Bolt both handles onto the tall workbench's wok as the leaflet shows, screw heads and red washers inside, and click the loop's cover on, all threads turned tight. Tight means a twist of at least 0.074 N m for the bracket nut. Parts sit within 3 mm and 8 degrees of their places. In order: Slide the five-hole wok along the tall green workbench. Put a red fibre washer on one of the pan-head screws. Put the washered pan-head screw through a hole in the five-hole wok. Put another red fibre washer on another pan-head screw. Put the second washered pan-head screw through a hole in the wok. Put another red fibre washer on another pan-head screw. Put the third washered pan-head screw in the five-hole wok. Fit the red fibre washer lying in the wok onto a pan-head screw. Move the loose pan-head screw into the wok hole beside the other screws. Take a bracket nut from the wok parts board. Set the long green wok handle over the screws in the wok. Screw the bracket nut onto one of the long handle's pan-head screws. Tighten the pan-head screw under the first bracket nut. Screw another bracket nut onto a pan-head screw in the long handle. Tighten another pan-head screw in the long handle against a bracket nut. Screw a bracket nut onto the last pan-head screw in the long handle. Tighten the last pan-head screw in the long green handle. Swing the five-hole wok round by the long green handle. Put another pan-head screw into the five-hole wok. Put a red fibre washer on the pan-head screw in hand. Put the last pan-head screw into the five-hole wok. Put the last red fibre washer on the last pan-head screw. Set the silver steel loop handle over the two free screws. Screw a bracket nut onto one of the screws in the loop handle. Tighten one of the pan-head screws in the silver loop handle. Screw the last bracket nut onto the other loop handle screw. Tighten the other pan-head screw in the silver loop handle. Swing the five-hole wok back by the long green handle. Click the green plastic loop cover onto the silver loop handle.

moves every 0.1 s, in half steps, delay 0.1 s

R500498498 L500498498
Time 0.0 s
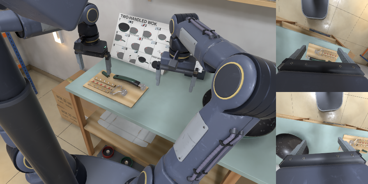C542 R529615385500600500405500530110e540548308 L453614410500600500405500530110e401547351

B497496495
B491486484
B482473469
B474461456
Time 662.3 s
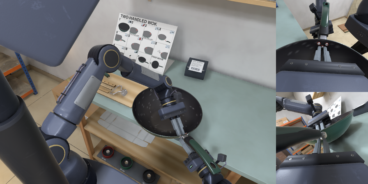C542 R542670367452492587578541547007e596624262 L542669370532555423408501462008e467588391

R491494506492490524500
R491494508497496509500 L500504490502502498500
R493494507504504489500 L502502489509508482500
R493496507511510472500 L504502489514514465500
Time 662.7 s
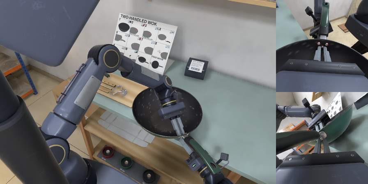C542 R542670367449489586570552548007e596622266 L542669370532555423407502463008e467588391

R493496507514514465500 L504502489518518454500
R493496507514514465500 L504502489518518454500
R493494507510508476500 L504502489513514469500
R493494507503502493500 L502504489
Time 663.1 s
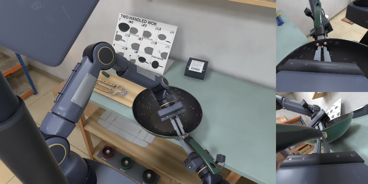C542 R542670367456493589584531544007e596625261 L543669370540554426409533475005e462588394

R491492508496494513500
R491494508493492519500
R491492508
hold
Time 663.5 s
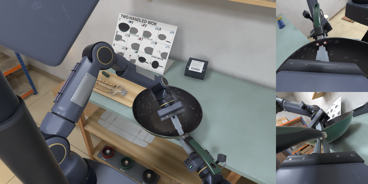C542 R542670367453492588580538546007e596624262 L543669371540553425409535477000e461588395

hold
R498498498500500500500 L498498498500500500500
hold
hold
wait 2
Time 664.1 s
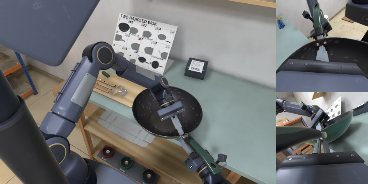C542 R542670367453492588580538546007e596623262 L543668371540553425409535477000e461588395

R496498499493492519500 L498500498500500500513
R494496499488486535500 L498500498499498506500
R494496499491488528500 L496502499486486537500
L491502497472472570509
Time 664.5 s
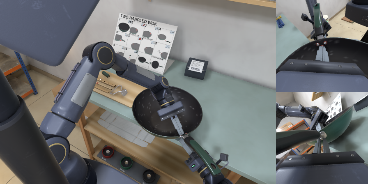C542 R542670367449489586571552548007e596622265 L543669371539554425408531475008e461588394

R496496501 L491500496465464588500
L491498496465466588500
L493498497478478557500
hold
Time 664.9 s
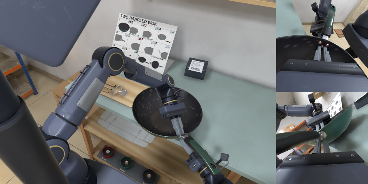C542 R542670367449489585569553548007e596622266 L541669370525554419417469454008e470589389

hold
L498498500500500500500
hold
hold
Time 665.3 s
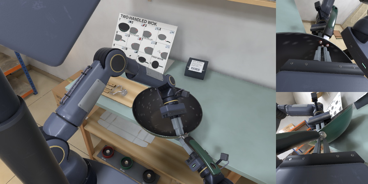C542 R542670367449489585569553548007e596622266 L541669370524554419419465453008e472590389

hold
L497500496
L499500494
R495496505 L501502492
R493494507 L502502489
L502504489
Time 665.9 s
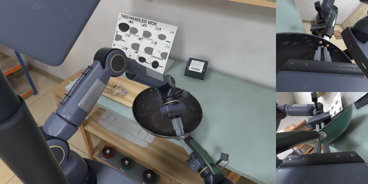C542 R542670367449489585570553548007e596622266 L541669370524554419419465453009e472590389

R493494507 L500504490500500500497
hold
hold
hold
hold
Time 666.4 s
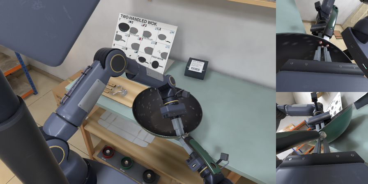C542 R542670367449489585570553548007e596622266 L542669370524554419419465453009e472590389

hold
R493494507506506487500 L502504489507508481500
R494494509511512472500 L504504491516516463500
R494494509514514465500 L504504491520520454500
R493494507514512467500 L504504489519518456500
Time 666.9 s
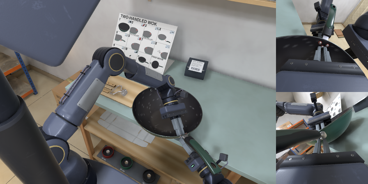C542 R542670367452491587576545547007e596623264 L542669370527555421413478455008e470589389

R493494507510508478500 L502504489511512470500
R491494508503502491500 L502504489504506487500
R491494506496494511500
R491494506491488528500
